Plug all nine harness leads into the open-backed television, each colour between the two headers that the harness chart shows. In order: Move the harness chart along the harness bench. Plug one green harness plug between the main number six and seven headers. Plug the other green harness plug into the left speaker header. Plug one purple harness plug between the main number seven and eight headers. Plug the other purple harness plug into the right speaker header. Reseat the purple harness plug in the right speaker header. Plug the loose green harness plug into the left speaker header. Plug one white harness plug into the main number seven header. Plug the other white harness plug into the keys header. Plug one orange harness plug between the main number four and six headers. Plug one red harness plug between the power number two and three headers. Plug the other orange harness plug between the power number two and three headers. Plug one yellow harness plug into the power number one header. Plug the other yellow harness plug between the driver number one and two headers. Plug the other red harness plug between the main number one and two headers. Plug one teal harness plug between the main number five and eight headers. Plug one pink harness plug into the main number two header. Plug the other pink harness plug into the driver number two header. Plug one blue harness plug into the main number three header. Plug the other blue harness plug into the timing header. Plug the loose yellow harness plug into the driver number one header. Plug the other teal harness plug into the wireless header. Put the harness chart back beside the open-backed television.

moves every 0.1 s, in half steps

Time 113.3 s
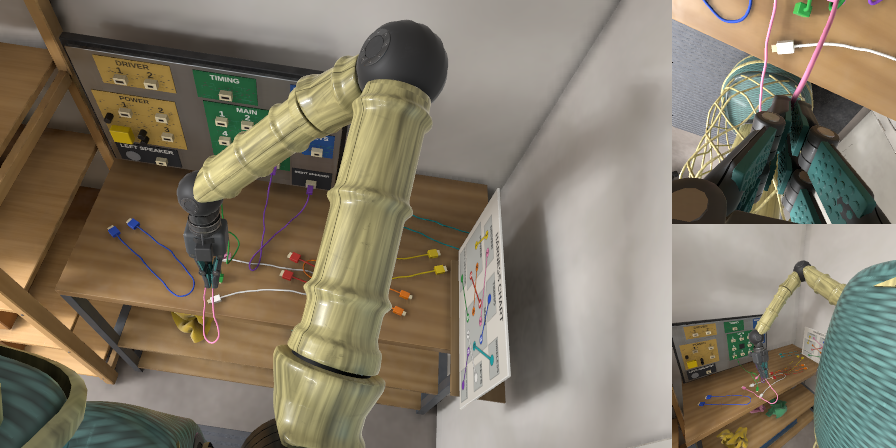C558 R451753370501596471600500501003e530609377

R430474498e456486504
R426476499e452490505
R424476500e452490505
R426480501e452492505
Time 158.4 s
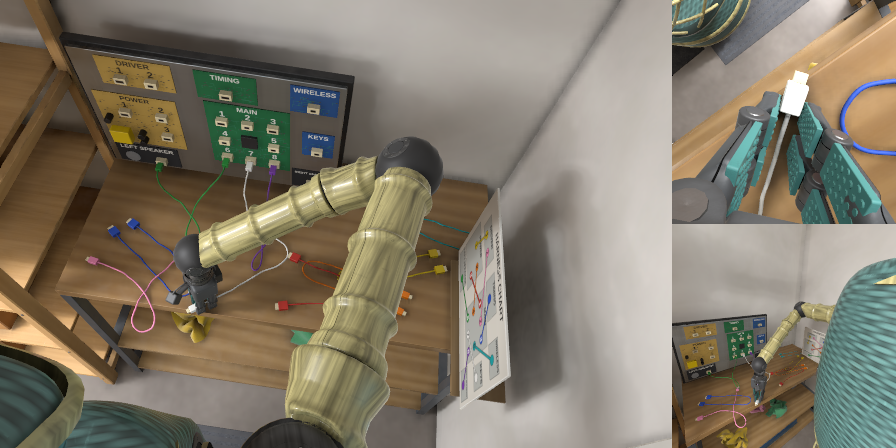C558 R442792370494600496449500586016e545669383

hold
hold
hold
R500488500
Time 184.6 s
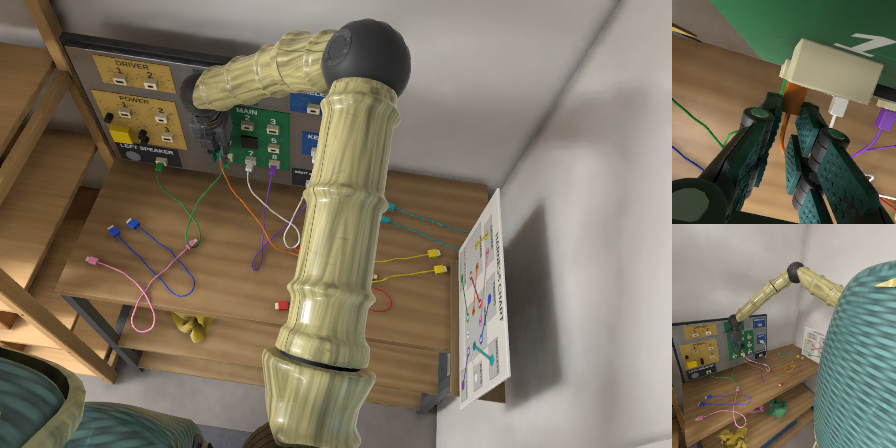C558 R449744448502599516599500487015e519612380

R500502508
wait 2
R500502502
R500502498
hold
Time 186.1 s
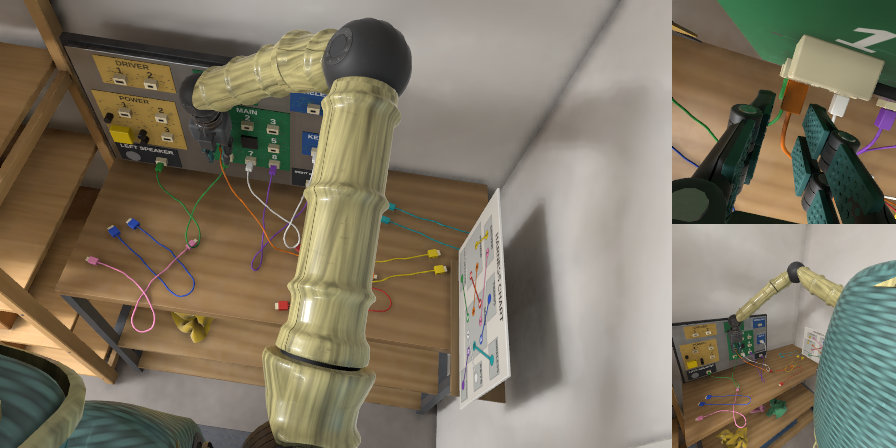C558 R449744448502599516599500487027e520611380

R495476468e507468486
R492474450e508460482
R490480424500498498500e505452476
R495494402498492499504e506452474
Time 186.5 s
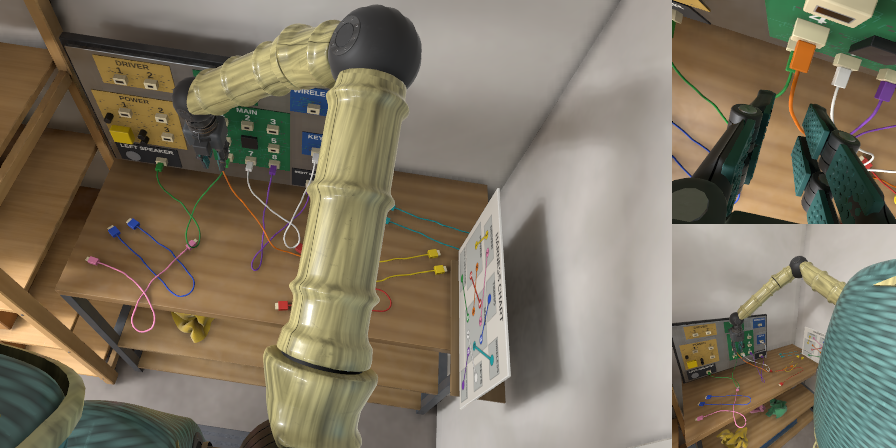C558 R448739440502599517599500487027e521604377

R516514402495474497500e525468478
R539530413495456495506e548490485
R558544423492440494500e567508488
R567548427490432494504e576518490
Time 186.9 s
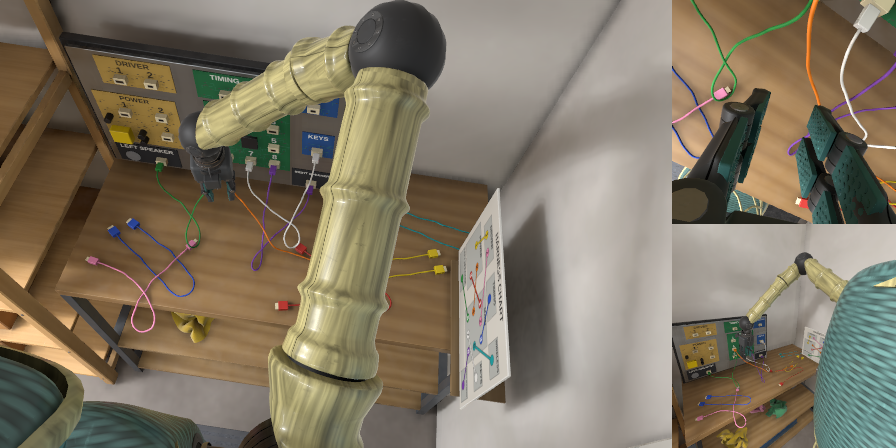C558 R454743418501599514598497518035e529601373

R569550428491430496500e579522487
R567550427493428496504e575522486
R569550426493428496500e570522483
R569550428493430497505e568520482
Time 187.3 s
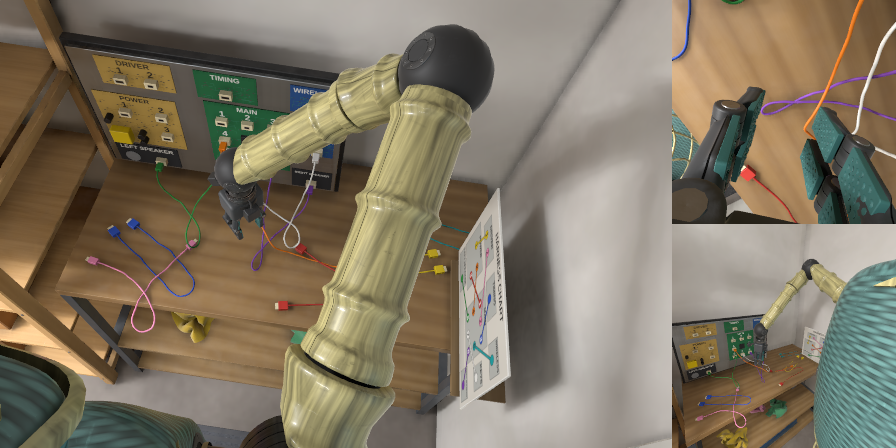C558 R469754402498600508575496567044e544606371

R569550428494430499500e565520480
R569550428496428499504e561518479
R569550426496428499500e557518480
R567550427496430501500e551516480
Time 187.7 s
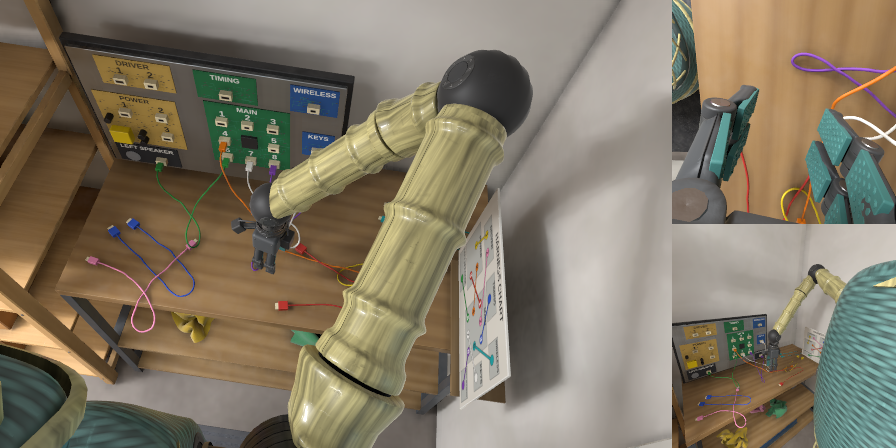C558 R485764386495600503530499595053e558611367

R562554434496442501500e540518486
R556558441498458500500e533526490
R541552457500476500500e526528496
R525540474500492500503e520524497
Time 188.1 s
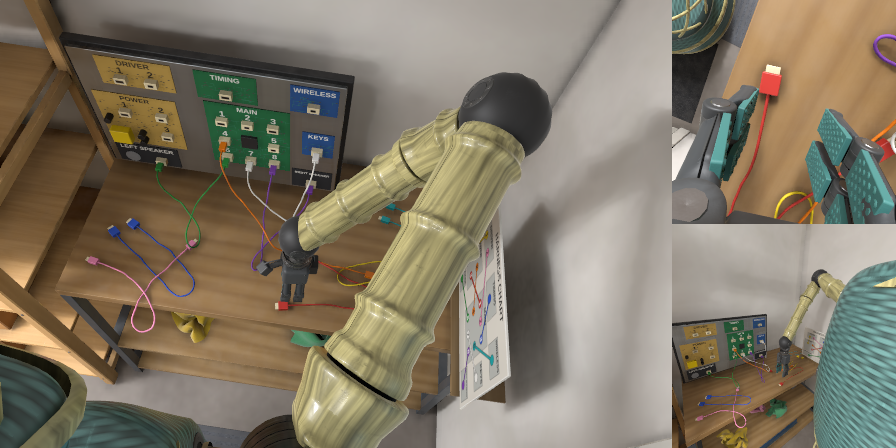C558 R497776374493600500497500600053e565618366

R511522487
R503508495
hold
hold
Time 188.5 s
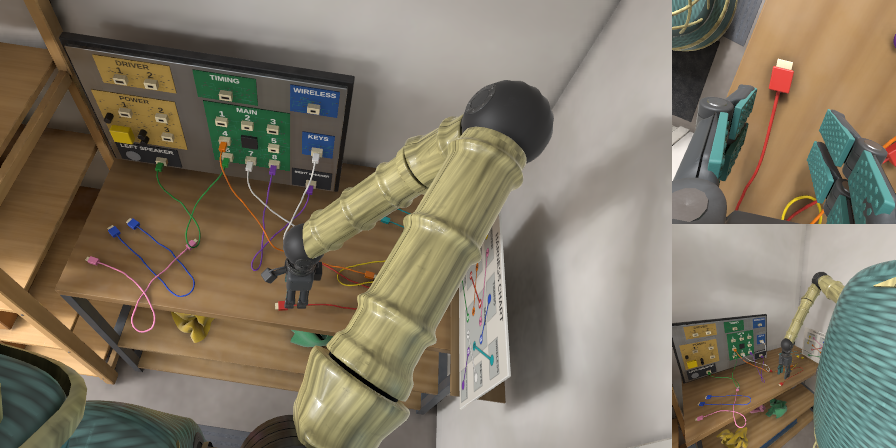C558 R498778372493600500497500600056e567620366

hold
hold
R497522495500498500479
R496540491500496498500
R495548489500494498500
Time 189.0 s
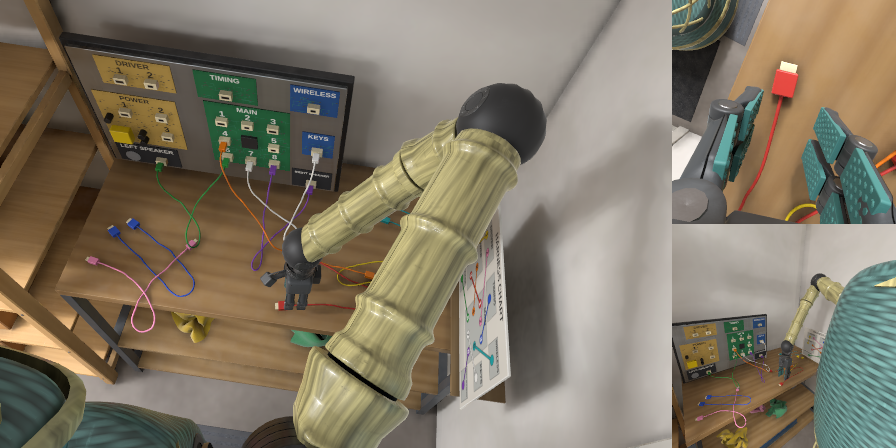C558 R498782371494600499495500600036e565624368

R494546491501494498500
R496538493
R499526496
R500522498
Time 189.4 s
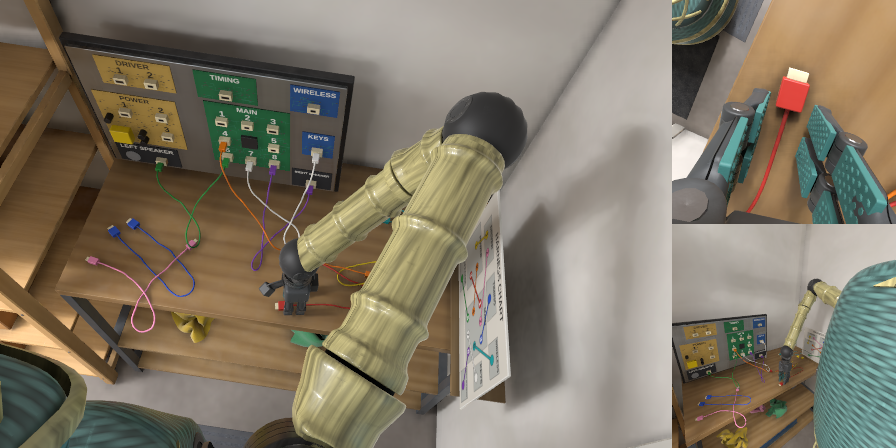C558 R497790370495600500492500600035e564631371

R498520499
R498514500
hold
hold
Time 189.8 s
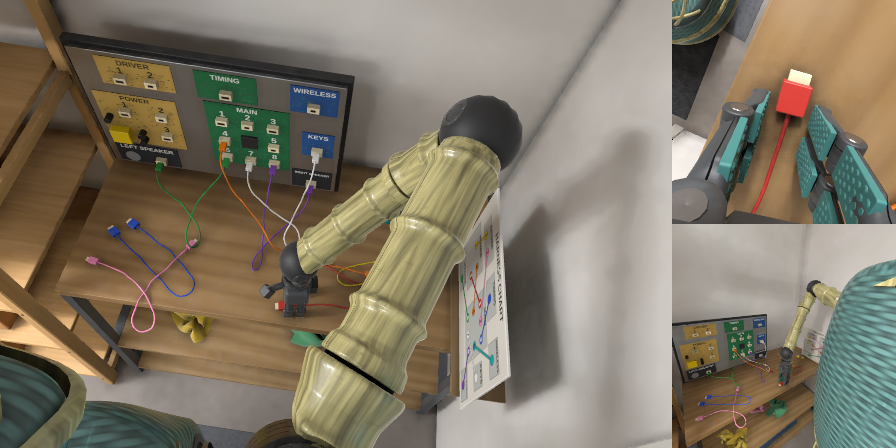C558 R497792370495600499493500600035e563633372

R500506500500500502465
hold
R499506502
hold
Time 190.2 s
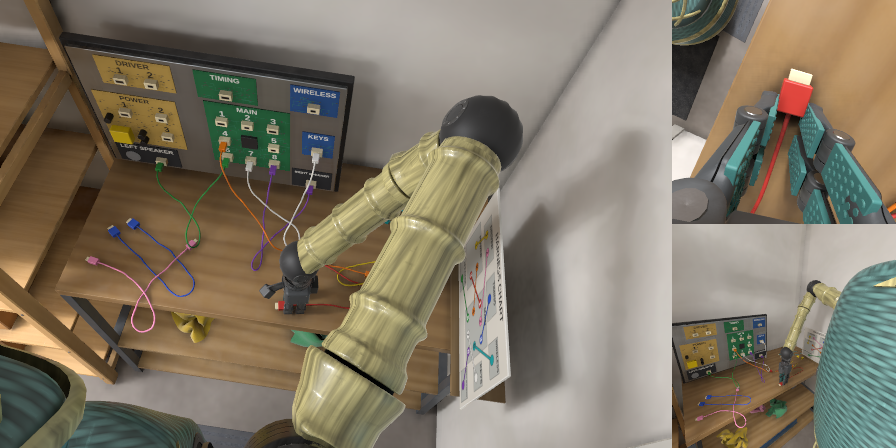C558 R497792370495600499493500600021e563633372

hold
hold
R498488500
R496470501e511468485
R484446502500506500500
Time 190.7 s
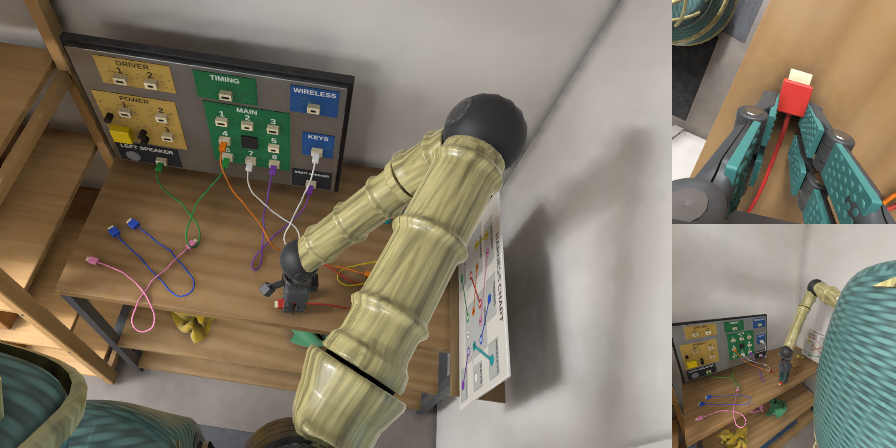C558 R497789370494600500492500600021e564631370

R466432506500516498500
R435428513500530498500
R408434520500540498500
R398436522500544498500
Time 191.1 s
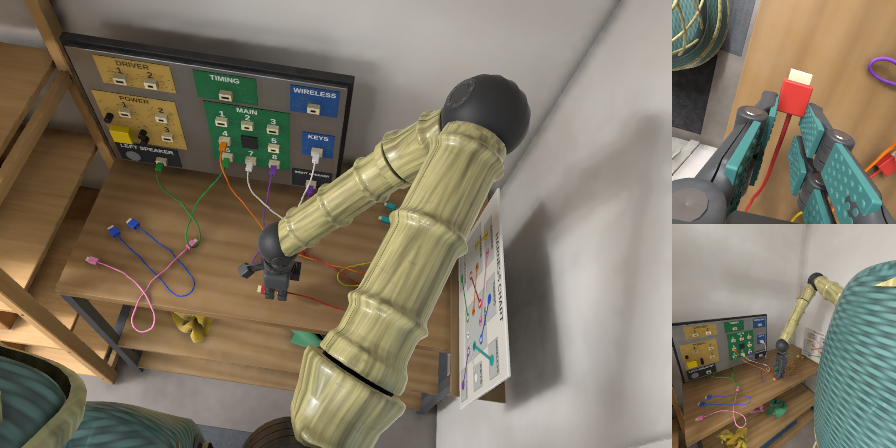C558 R487776372495600501509500600021e559621371

R396434522498546500500e446466515
R396436523498548500500e444468513
R397438526500548500500e440468514
R395446533502546500500e434470516
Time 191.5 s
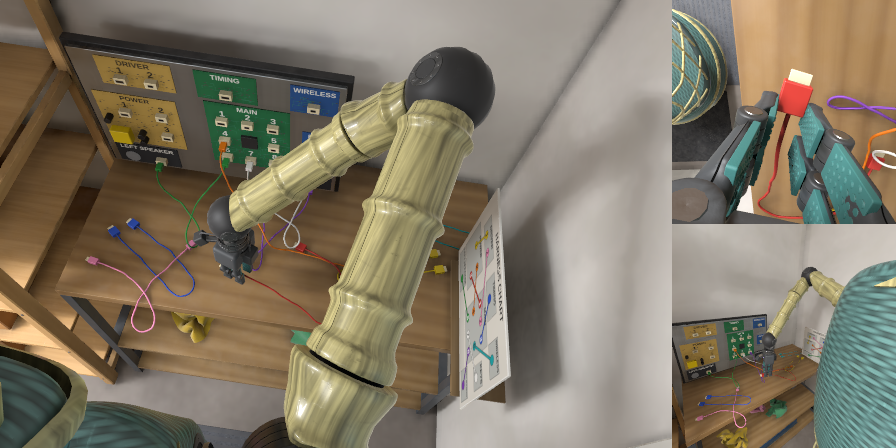C558 R462760378497600502547500588021e545615374

R395454535500546502500
R395464541500546502500
R392468548500546502500e420488517
R391476553502548500500e414496518
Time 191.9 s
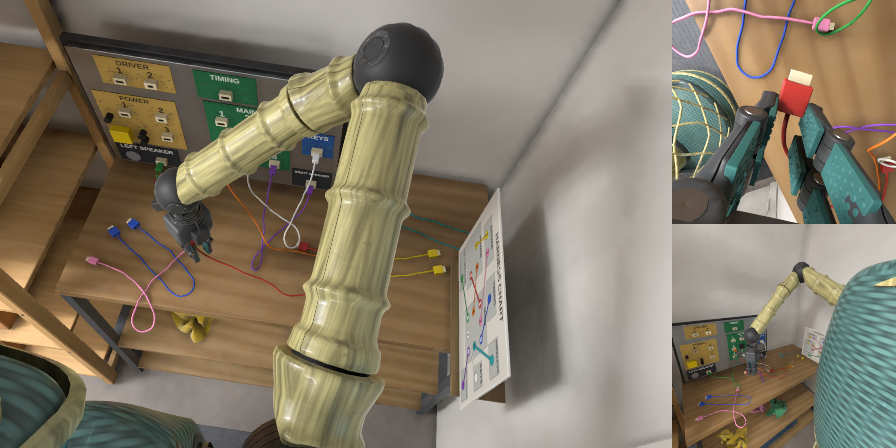C558 R442751386498600503571500570021e527611379

R390482557502548501500e409498515
R395484560502546501500e413502513
R400482563502546501500e422506510
R419486573502548501500e434508507
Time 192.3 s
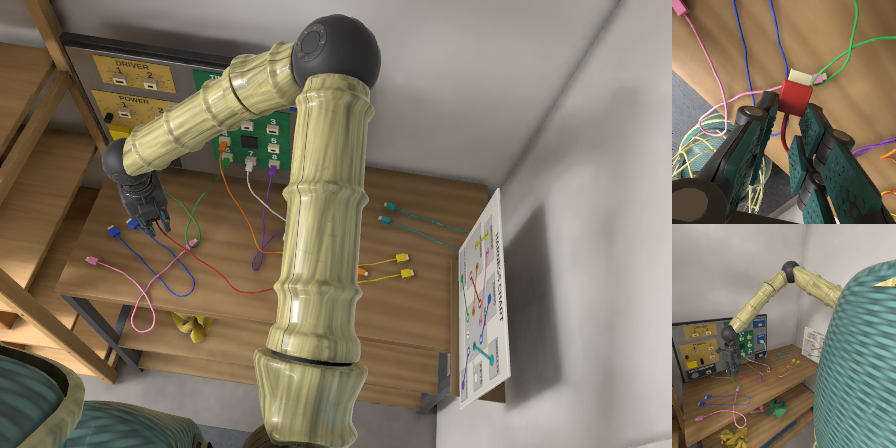C558 R417746400500600504593499536021e507613382

R443492588503546503500e450510506
R471494603503546503500e471516507
R492496615504546501500e483522508
R505500616504540501500e490526509
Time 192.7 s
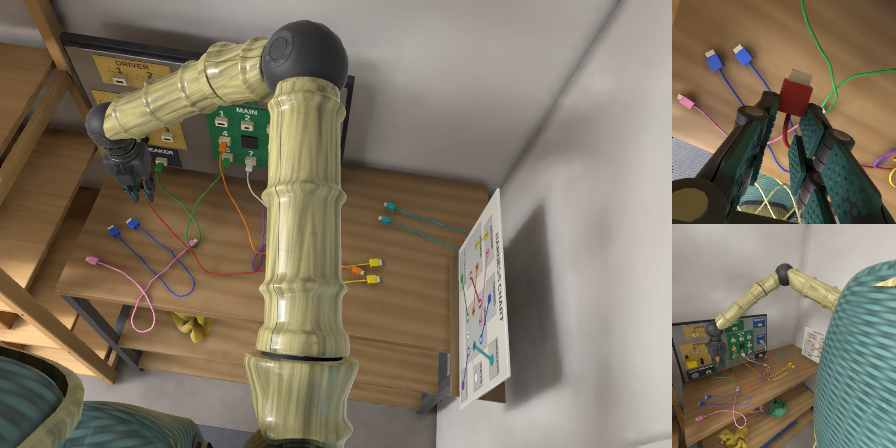C558 R408745418500600505600499506021e499618384

R510504611504530501500e492530510
R514510602502518501500
R515516589
R512524567
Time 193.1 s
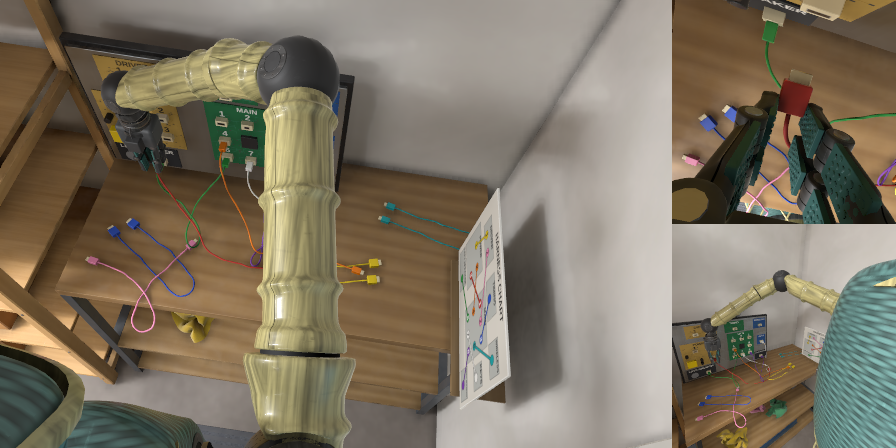C558 R410746443501600505599500486021e497626387

R508528543
R505520521
Re504504501
hold
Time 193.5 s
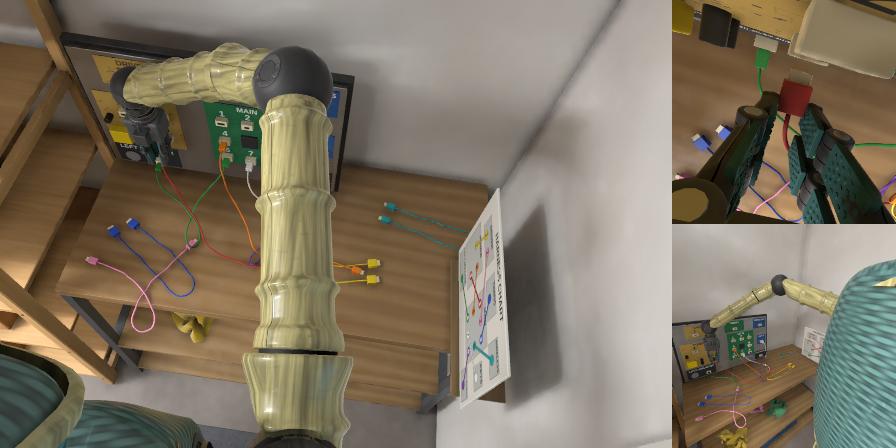C558 R411750449501600506599500487021e496631388

hold
hold
hold
R499500502501500498500
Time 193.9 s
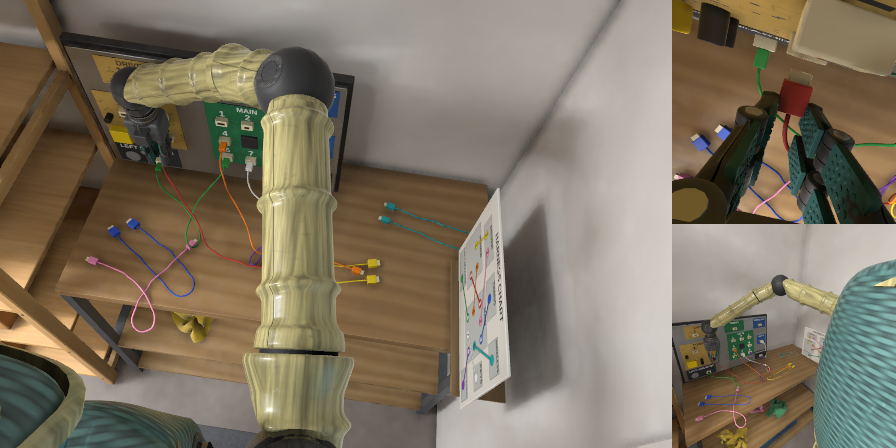C558 R411750449501600506599500487021e496631388

R500498508
R498500511
R500506508
R500508508
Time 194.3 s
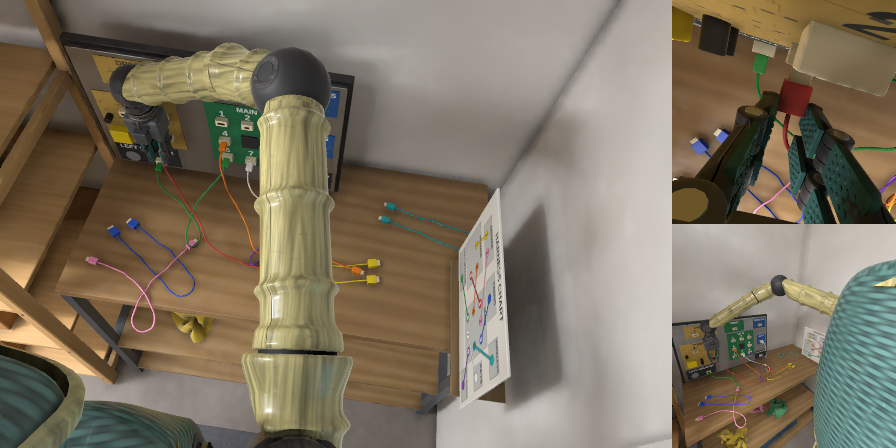C558 R411749451502600507599499487021e494631388

R502506508
hold
R503504503
R499504504
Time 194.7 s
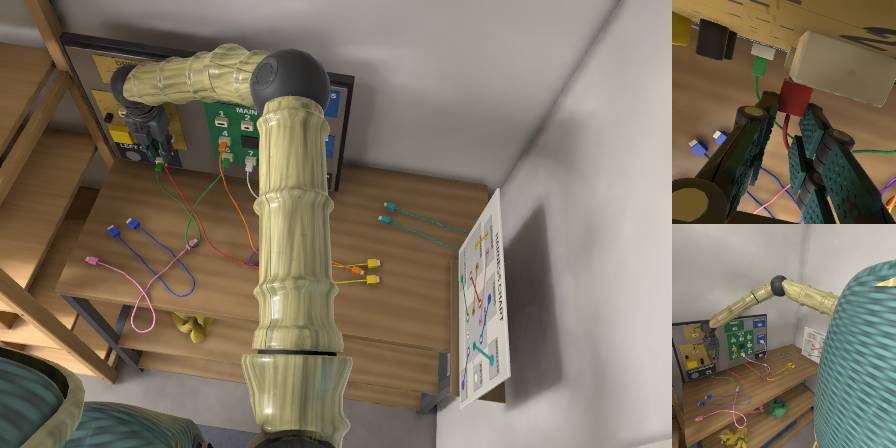C558 R411750452502600507599499487021e494632388

R497502505
R497502507
R500502508
R502500510
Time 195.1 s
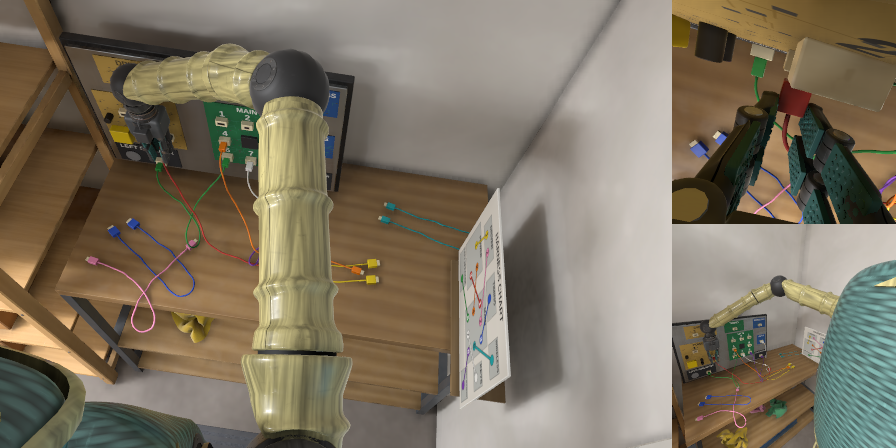C558 R411750452502600507599499486021e494632388

R501500514
R502502516504500499500
R502504516
R502504518
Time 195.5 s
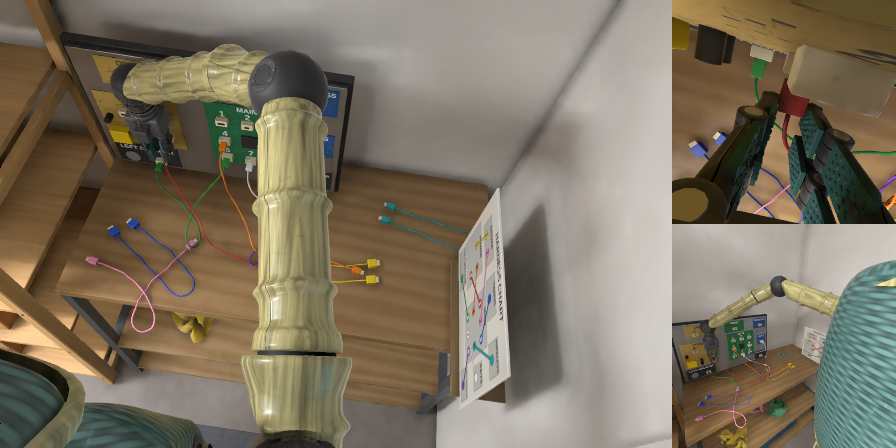C558 R411750452502600507599499486021e493633388

R502502518
hold
hold
R501498514
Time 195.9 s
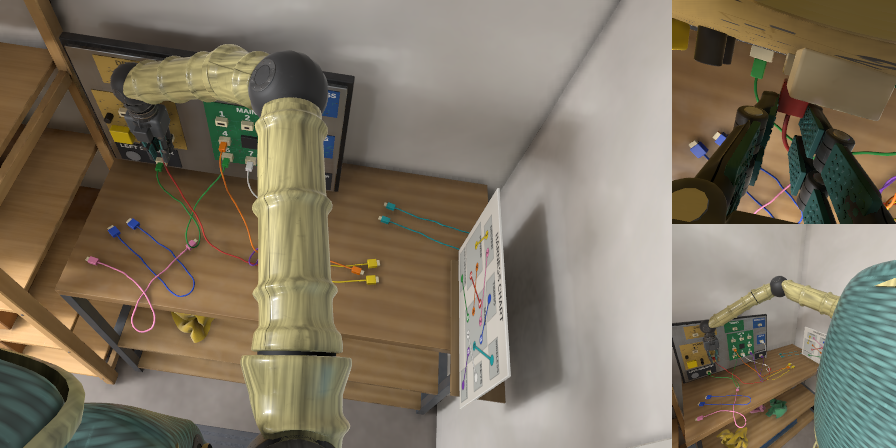C558 R411750453502600506599499486021e493633388

R500498510502500501500
R500496510
R502494510
R502496510e506496501
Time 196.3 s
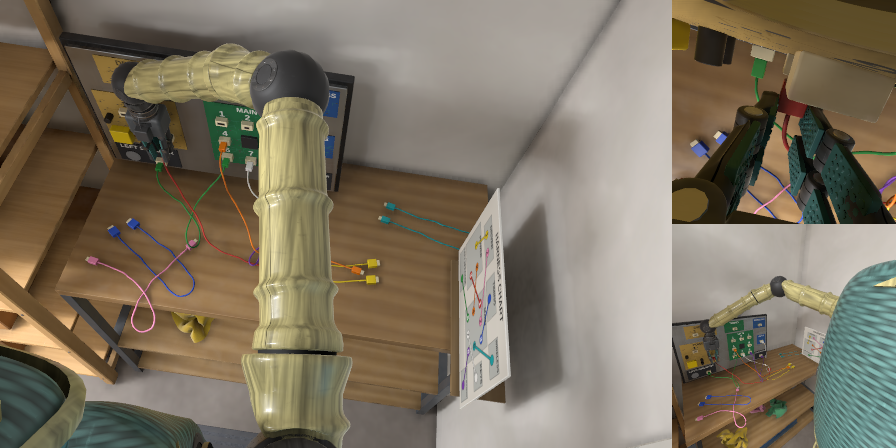C558 R411750453501600505599499486021e494633388

hold
hold
hold
R500500510510500498500
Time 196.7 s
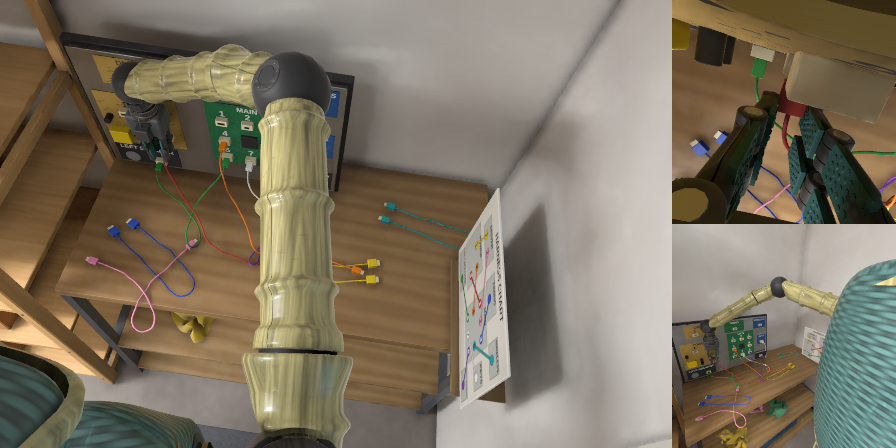C558 R411750453501600505599499486021e495633388

R502504510514500499500
R502504510512498499500
R502504510
R502504510
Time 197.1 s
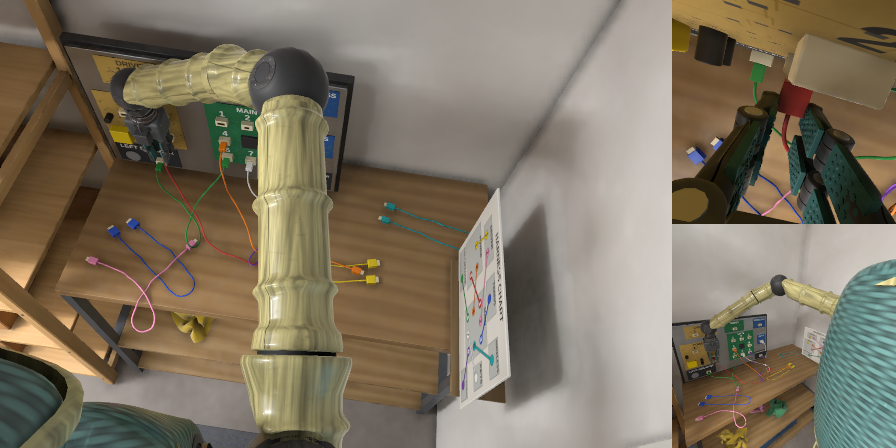C558 R411750453502599511599500487021e494631388

R500506510
R500504510
hold
hold
R500504502502500500500
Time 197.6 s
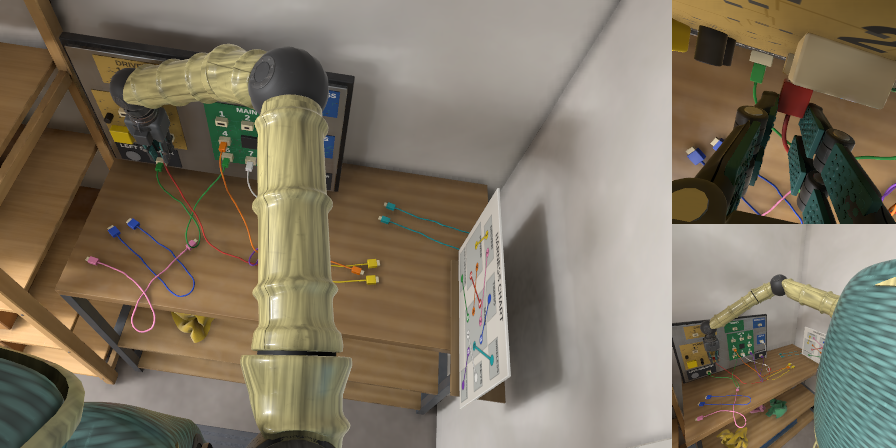C558 R411751453502599511599499487021e494631388

R499504496
R499504488
R497502480
hold
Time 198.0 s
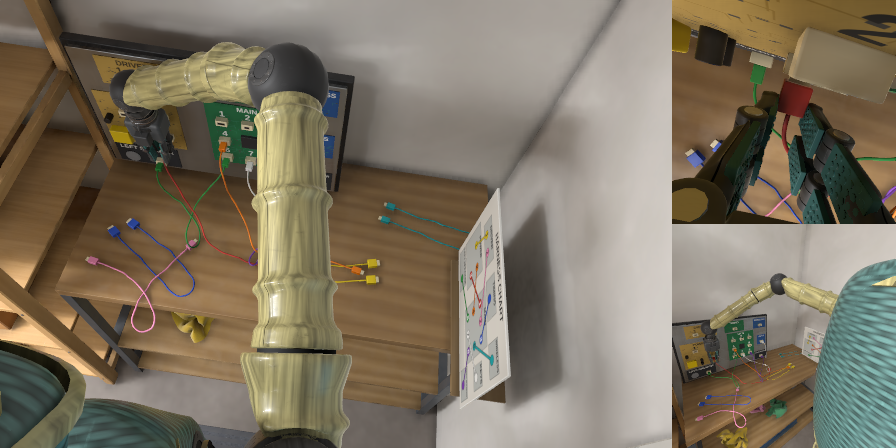C558 R411751452502599513599500487021e494629387

hold
R499502496
hold
hold
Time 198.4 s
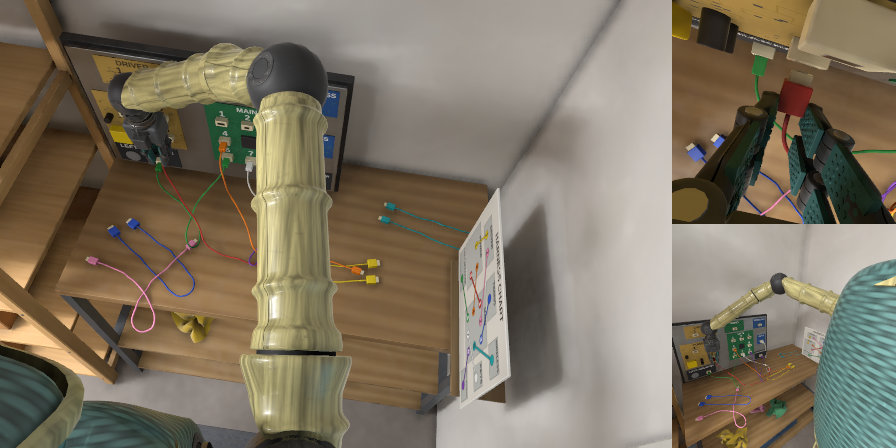C558 R411751450502599512599499487021e493629387

R500500498
hold
R500500498
hold
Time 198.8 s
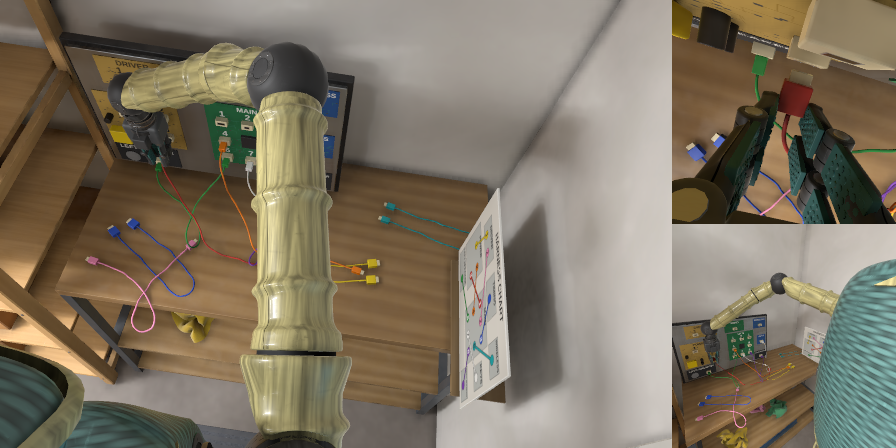C558 R411751450502599512599499487021e493629387

hold
hold
hold
hold
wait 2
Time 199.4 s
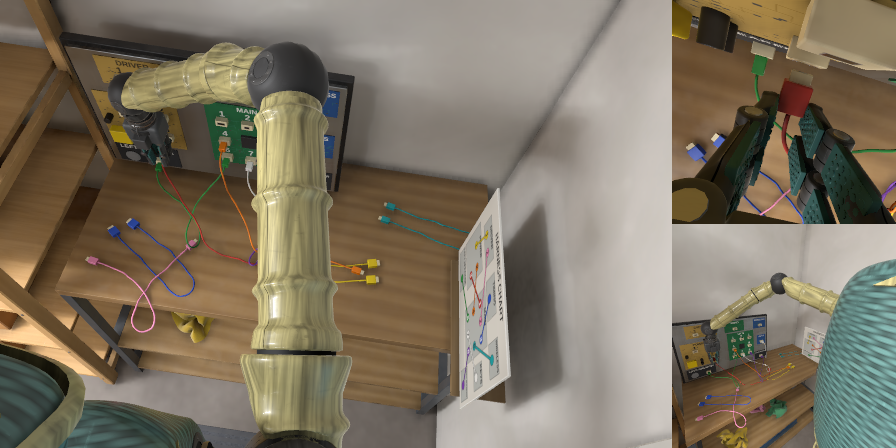C558 R411751450502599512599499487021e493628387

R499496502488500503500
R499490506478498503500
R502496510482500502500
R502502510e509514502
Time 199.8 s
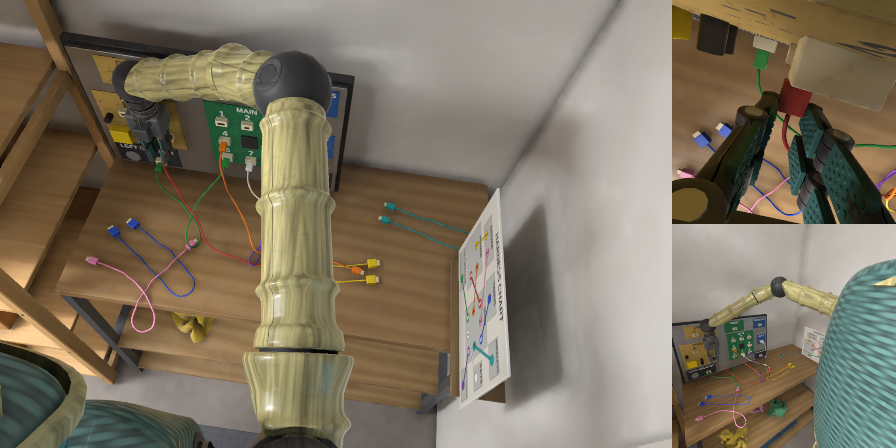C558 R411749451501600501599499487021e495633388

R499504506
R501504504
R501504504
R503504503
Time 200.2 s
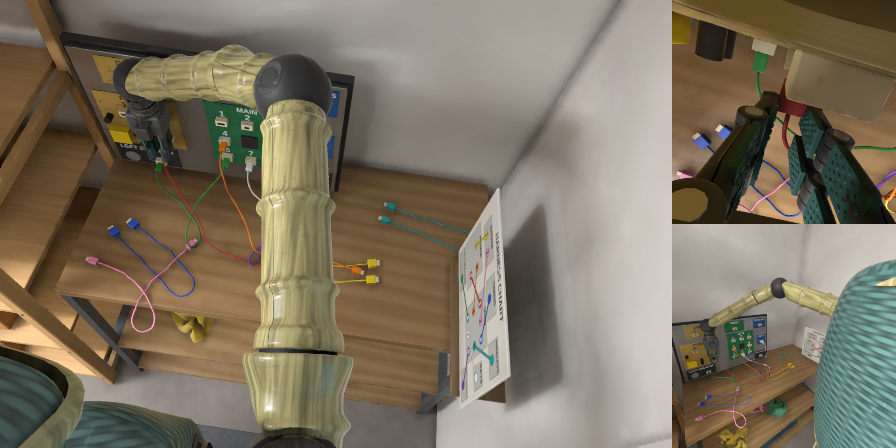C558 R411749452501600501599499487021e495635389

R499502504
R497502505
hold
R501504506
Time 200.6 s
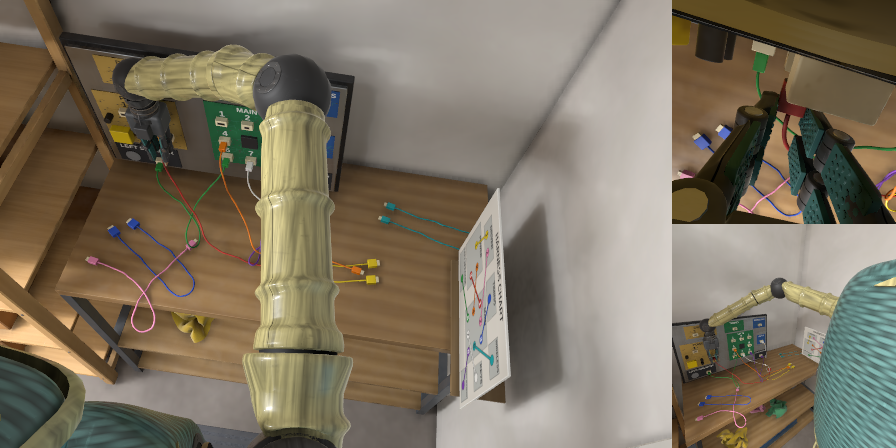C558 R411749452501600501599499486021e495635389

R501504506508498500500
R501502504512500499500
R499498504510500498500
R499492504
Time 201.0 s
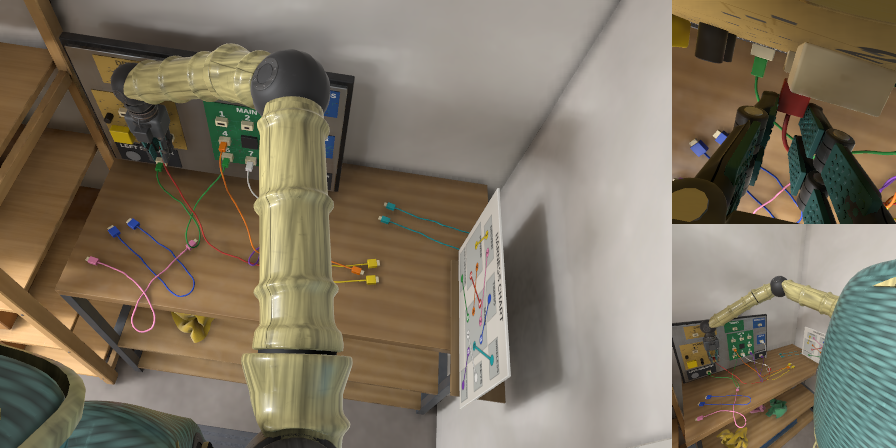C558 R411750452502600506599499487021e494632388

R499490506
R500490508
R500492510504500501500
R501496514
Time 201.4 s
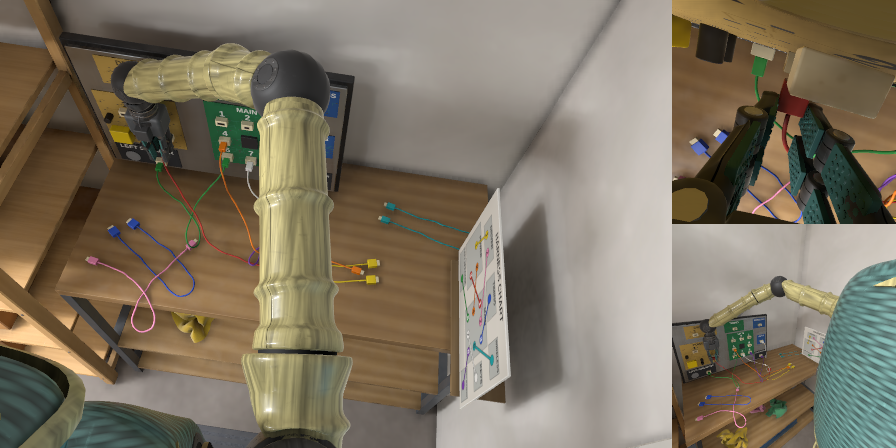C558 R411749452502600505599499487021e494633388

R502500516
R502502516
hold
R500500510
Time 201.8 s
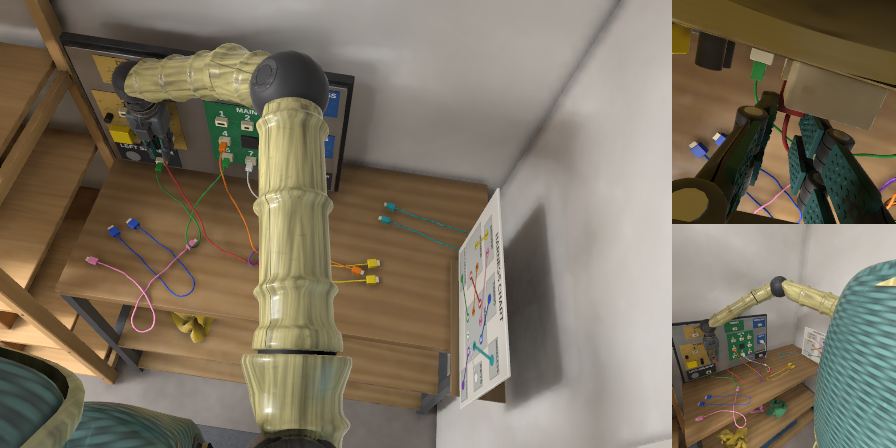C558 R412750454502600506599499487021e494633388

hold
hold
R501500504
R500500498
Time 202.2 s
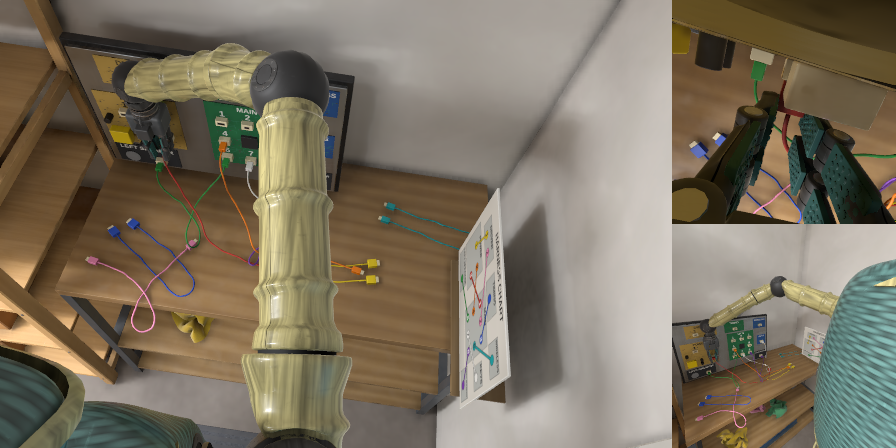C558 R412749454502600506599499487021e494633388

hold
hold
hold
R500498500500500500512
hold
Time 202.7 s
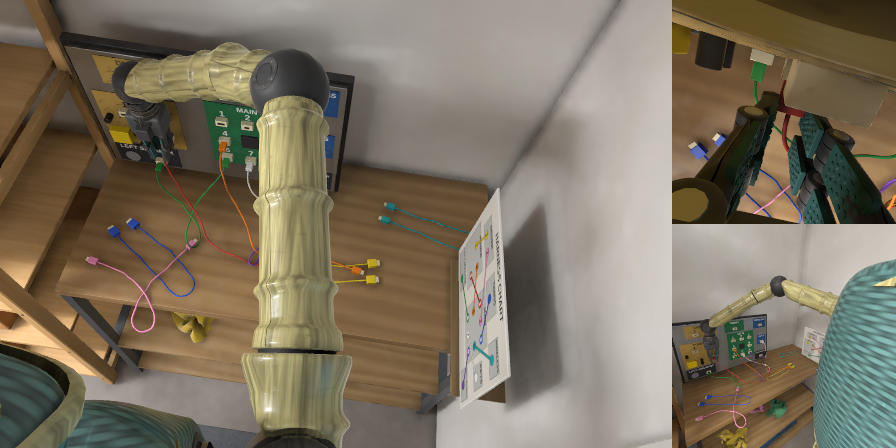C558 R412749454501600507599499487023e494632388

hold
hold
hold
R498494492e508492498
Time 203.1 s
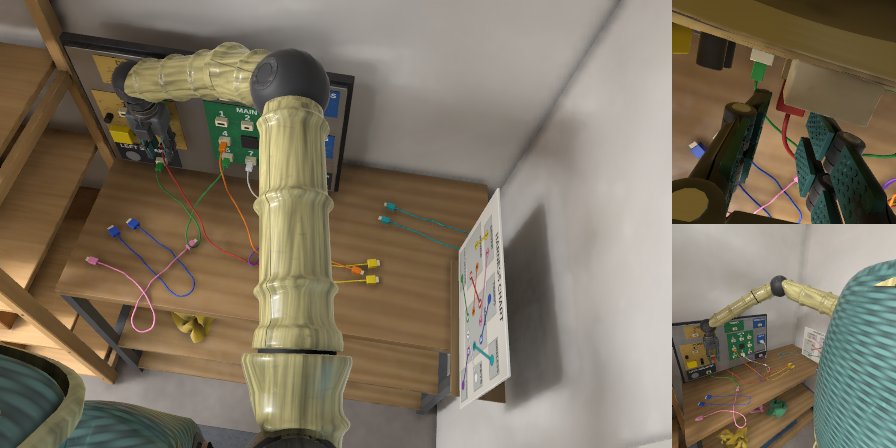C558 R412749454501600507599499487033e494632388

R498484482
R496476468
R492474450
R490486424e513450487
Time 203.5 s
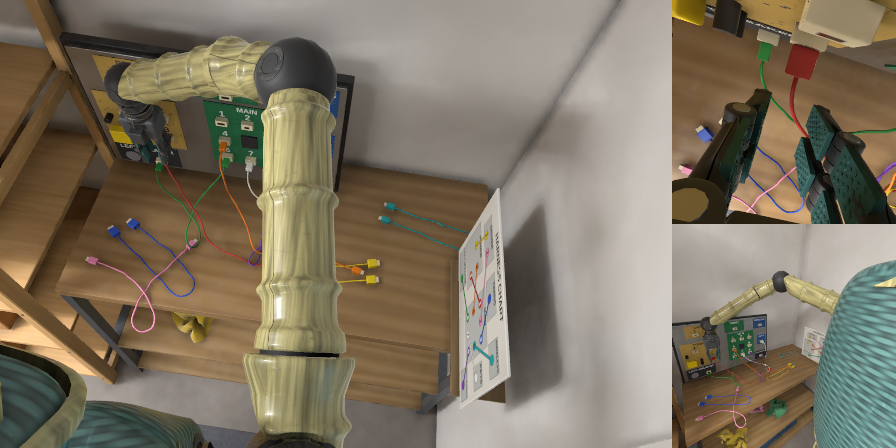C558 R411744447501600507599500487033e496626387

R498498404500502500508e519450485
R532508408498504500500e538456487
R567514429496506501518e561466488
R592518445496506501500e577470486
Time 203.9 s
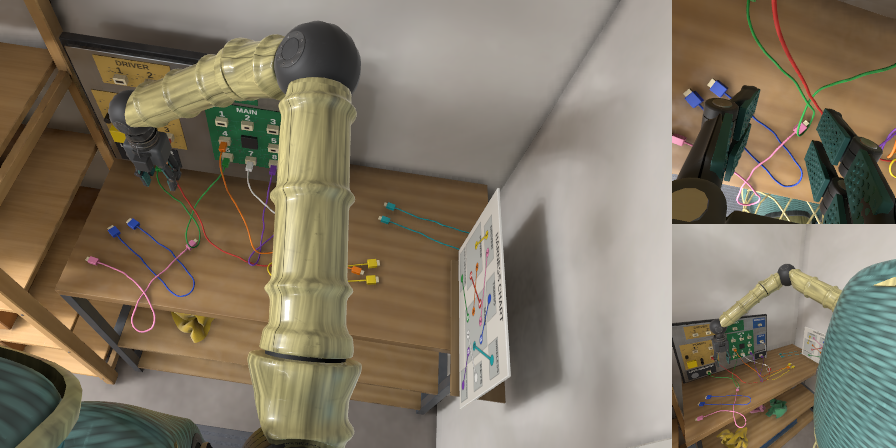C558 R417745429501600507599500485052e504617384

R605522450494508501509e587476484
R608520452494508501500e590482483
R608520452494508501509e591482478
R608520452496508501500e589486477
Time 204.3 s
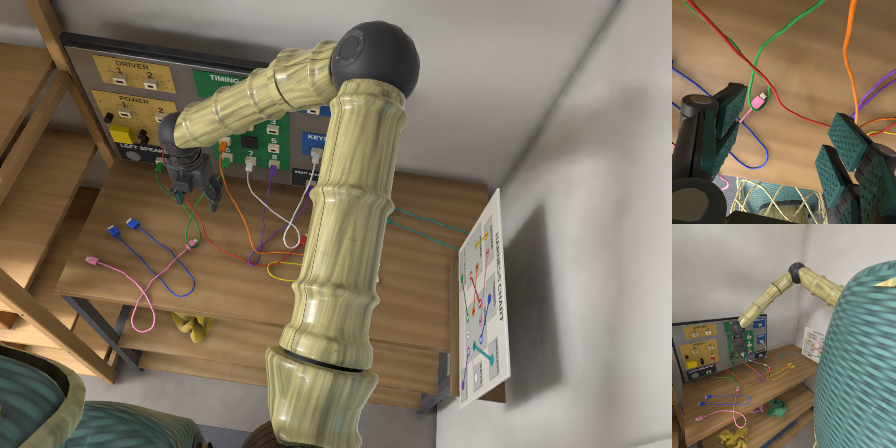C558 R443749417500600504598501478070e522612380

R608520454496510499509e589490475
R606520454494510499500
R606520452494508499510
R606520452496508499500e588492463
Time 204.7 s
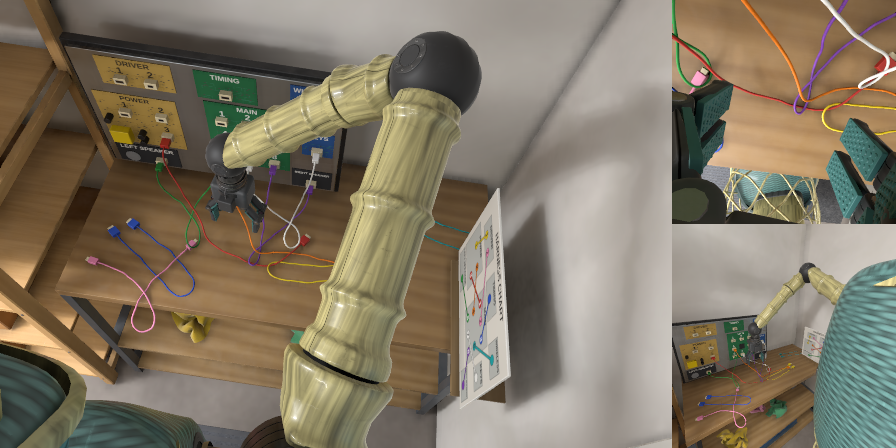C558 R466753406499600501596501472089e541610374

R606520452496508499510e593498459
R608520452496508501500e592500455
R608520452496508501509e591500452
R606520452496508499500e588504448
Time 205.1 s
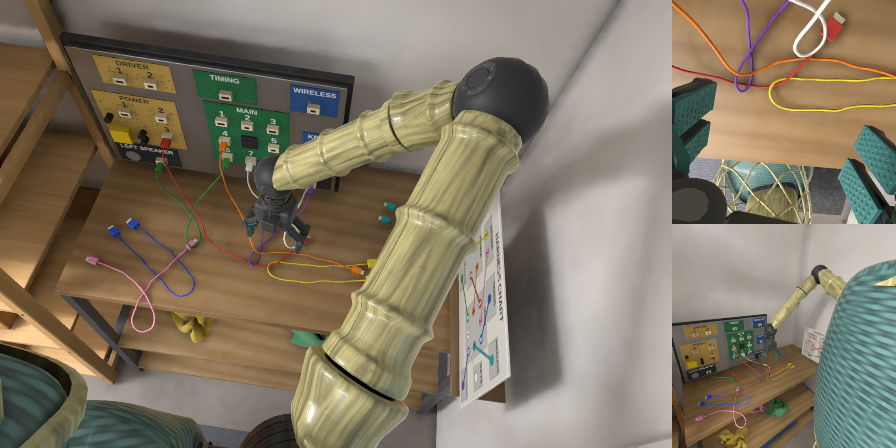C558 R486757397498600499594502467107e561611365

R602520453494508499506e586506445
R583516462496506499500e569504453
R561512473498506499500e549504464
R530506487e524500480
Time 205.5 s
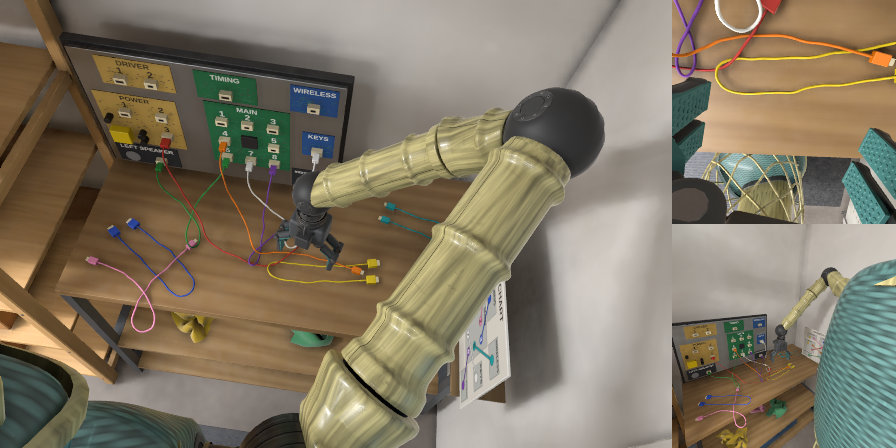C558 R504760389497600496593501462112e576613356

hold
R498500500
hold
hold
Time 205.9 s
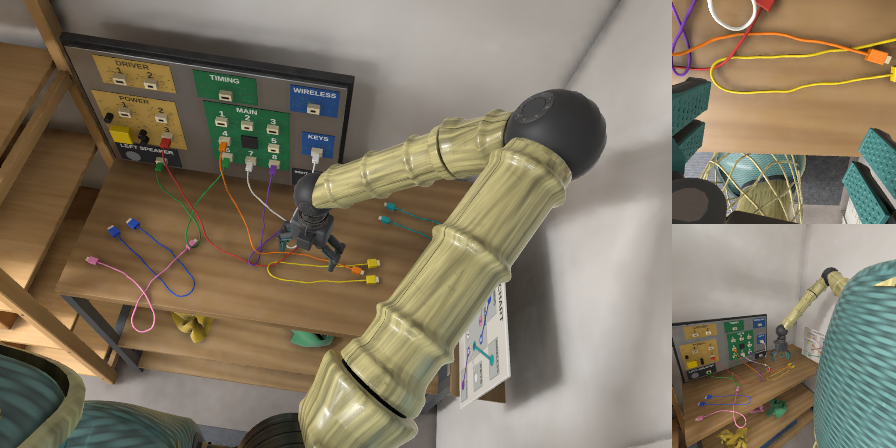C558 R506760388498600496592500462112e577613355

hold
R499502502
hold
R499502502
